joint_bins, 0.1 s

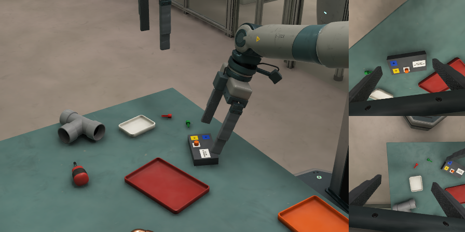R joints 102 25 -87 86 -80 98 -118, 651 -111 234, 0 0 -100, 0 100 0, 128. L joints 99 36 -111 119 69 -65 71, 601 128 56, 33 -10 -94, 30 95 0, 128. Torso joints 642. Camera 1130 1082 767, -35 -78 -52, -91 41 0

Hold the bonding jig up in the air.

127 128 128 129 128 127 128 255 125 127 125 126 124 131 129 255 130
